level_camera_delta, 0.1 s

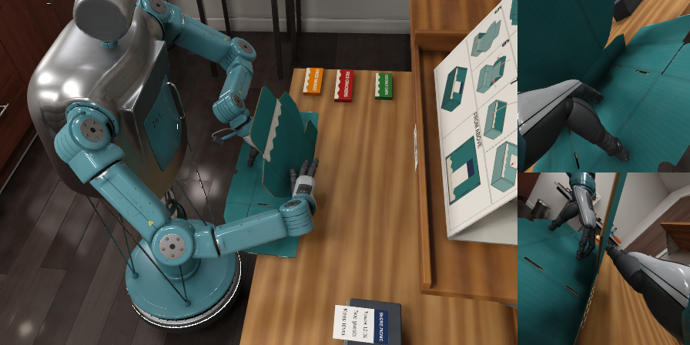R 24 1078 820, 9 94 33, 24 -34 91, 29, tips 56 104 74, 27 143 97, 4 154 102. L -78 1102 956, 2 100 -1, -89 2 45, 96, tips 15 12 123, 21 -106 124, 5 -106 125. Base. Camera 1977, -7 76 65, 100 10 0

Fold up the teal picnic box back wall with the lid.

R526486476499516499502t502498501i499500499m500500500 L499506500501501503500t500500500i500501500m500499501
